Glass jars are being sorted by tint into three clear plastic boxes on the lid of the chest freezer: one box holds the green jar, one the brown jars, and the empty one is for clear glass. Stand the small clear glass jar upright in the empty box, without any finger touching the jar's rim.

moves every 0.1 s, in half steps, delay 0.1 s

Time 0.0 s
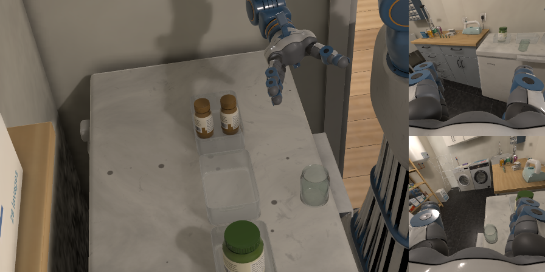C543 R533705509530512405407527474115t500428616i515570617m485570617e532624548 L662724464413515453453506588115t500572616i515429617m485429617e722642508

hold
R500506497503500503500t500505500i500495500m500495500
R499514494511500506500
R500524490521498509500
R500534487527496512500t500504499i500496499m500496499
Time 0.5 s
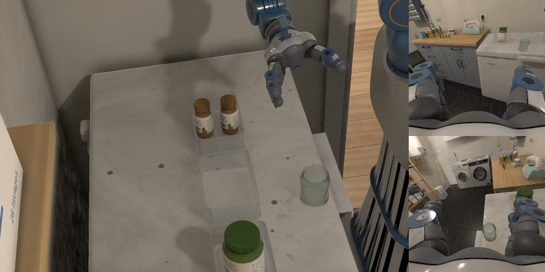C543 R532708508530521407406526476110t500433616i515565618m485565618e534623547 L662724464413515453453506588115t500572616i515429617m485429617e722642508

R502538486530496514500t500502500i500499500m500499500
R500540484533498517500t500508503i500493502m500493502
R498542483534498518500t500502500i500498500m500498500
R500542482533496517500t500507501i500494501m500494501
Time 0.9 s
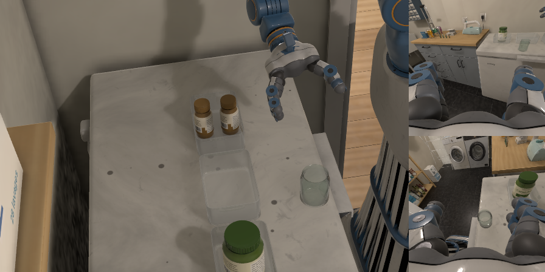C543 R532717504528545415404520479101t500438617i515561618m485561618e539619544 L662724464413515453453506588115t500572616i515429617m485429617e722642508

R500542482533496517500t500498499i500501499m500501499
R498542483533498517500t500497499
R498542483533498517500
R500542484533496517500
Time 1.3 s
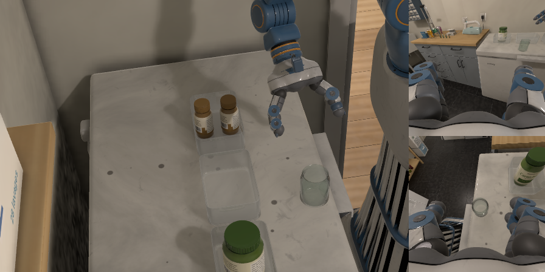C543 R532727500523567430403512480102t500437616i515561618m485561618e543616542 L662724464413515453453506588115t500572616i515429617m485429617e722642508

R501542483534496518500
R503542484534498518500
R504540485533498517500
R506538487531498516500
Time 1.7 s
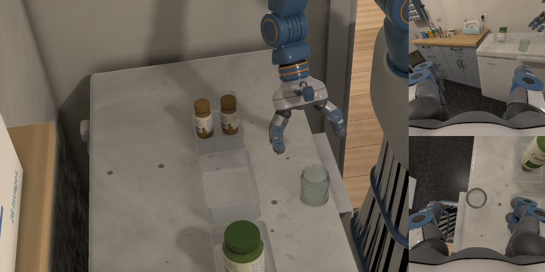C543 R533736496514585449402505480103t500436616i515562618m485562618e544616539 L662724464413515453453506588115t500572616i515429617m485429617e722642508

R505530488525498513500
R504520493518498510500
R503512497509498505500
R503504500503500503500
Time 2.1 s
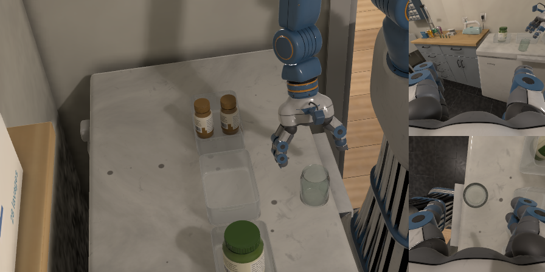C543 R534741494509592462402500479103t500436616i515562618m485562618e542617536 L662724464413515453453506588115t500572616i515429617m485429617e722642508

R500500500
hold
hold
R500510500t500506500i500494500m500494500
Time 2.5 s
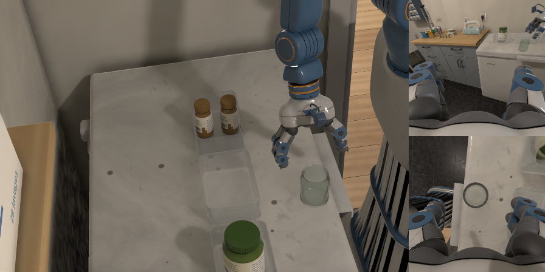C543 R534741494508592462402500480103t500436616i515562618m485562618e542617536 L662724464413515453453506588115t500572616i515429617m485429617e722642508

R501526498t500511500i500490500m500490500
R502544491t500503500i500498500m500498500
R503558484t500509501i500493501m500493501
R503556484t500502500i500497500m500497500
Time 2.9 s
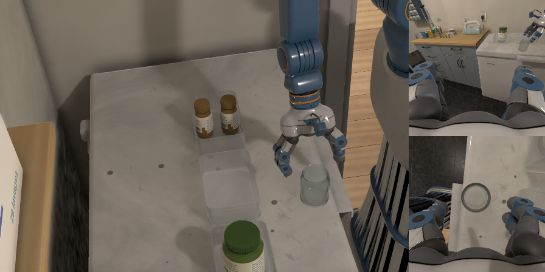C543 R534750492508592462402500480091t500443616i515556618m485556618e534625531 L662724464413515453453506588115t500572616i515429617m485429617e722642508

R503546487500498500500t500503500
R500534490t500500499i500501499m500501499
R501524493t500507500i500495500m500495500
R501514496t500501500i500498500m500498500
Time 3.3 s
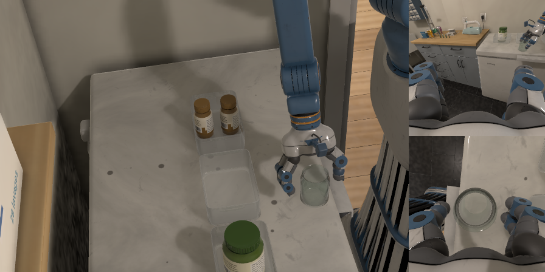C543 R535758489509592462402500479084t500446616i515553618m485553618e528632523 L662724464413515453453506588115t500572616i515429617m485429617e722642508

Rt500504500i500496500m500496500
Rt500498500i500500499m500500499
R500498500i500501500m500501500
Ri500501500m500501500
Rt500499499
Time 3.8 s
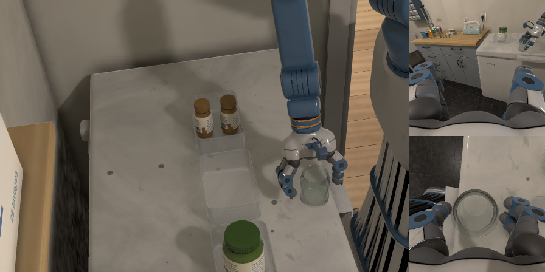C543 R535759489509592462402500479082t500447617i515551617m485551617e528632522 L662724464413515453453506588115t500572616i515429617m485429617e722642508

Rt500502499i500496500m500496500
Rt500508500i500491500m500491500
Rt500512500i500488500m500488500
Rt500512500i500488500m500488500
Rt500512500i500488500m500488500
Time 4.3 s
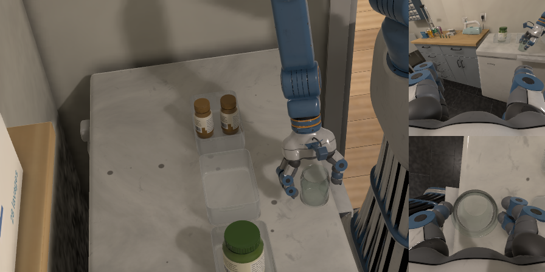C543 R535759489509592462402500479066t500455616i515543617m485543617e528632522 L662724464413515453453506588115t500572616i515429617m485429617e722642508

Rt500502500i500499500m500499500
Rt500505499i500496499m500496499
Rt500508498i500493499m500494499
Rt500513497i500489498m500490498
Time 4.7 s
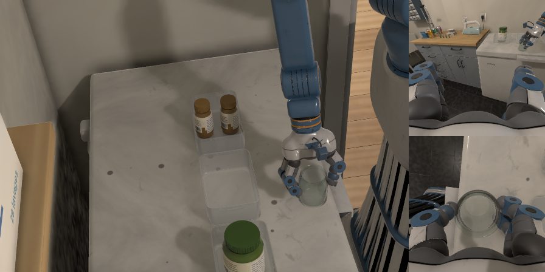C543 R535759489509592462402500479053t500462616i515537617m485537617e528632522 L662724464413515453453506588115t500572616i515429617m485429617e722642508

Rt500511497i500490498
R498496499t500512497i500489498m500490498
R491482492
R480464486500504500500
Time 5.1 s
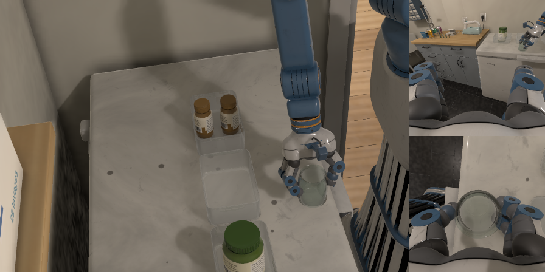C543 R534757488509592462402500479051t500463616i515536618m484536617e529631524 L662724464413515453453506588115t500572616i515429617m485429617e722642508

R475446490500514500500i500489497
R477434494500524500500
R478438498500530500500
R476450501500534500500i496488497m503495499
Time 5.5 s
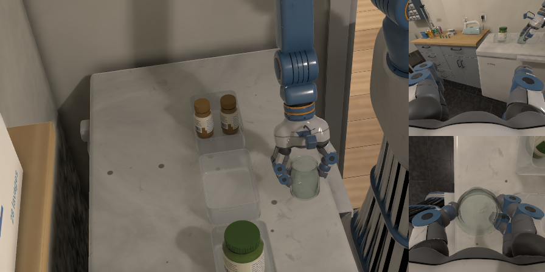C543 R529745486502592461400500494047t500464616i518537618m483531617e536622533 L662724464413514453453506588115t500572616i515429617m485429617e722642508

R470462501500536500500
R467470502500536500500
R466476503500536500500
R465482505500536500500i495488496m504498499
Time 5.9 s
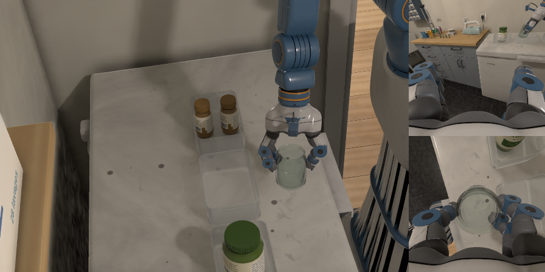C543 R522738487492592462402500521047t500464616i518537618m483531617e542617536 L662724464413515453453506588115t500572616i515429617m485429617e722642508

R465486505500536500500
R465490505500534500500
R466494503500534500500i494487497e511496483
R466496506500534503500e513498475
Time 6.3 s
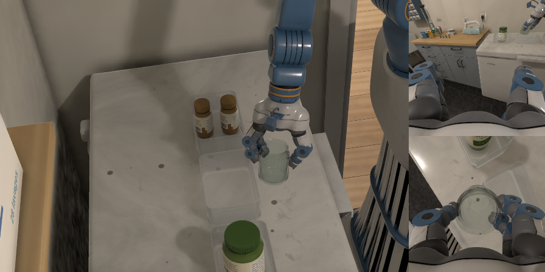C543 R515736488483592465411501545047t500464616i518537617m484531616e544616535 L662724464413515453453506588115t500572616i515429617m485429617e722642508

R465496505500536503500e513498472
R460496508502540501500e513500469
R460498508500538500500i493487496m505497499e511502468
R460500508500536500500
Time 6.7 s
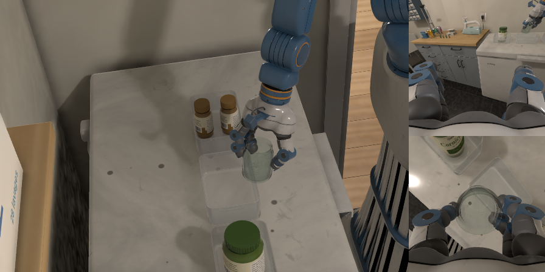C543 R507735489474592471426500568047t500464616i517537618m484531616e547616528 L662724464413515453453506588115t500572616i515429617m485429617e722642508

R457500508500536500500
R457502508500536500500
R454504509500534503500
R452506507500530503500
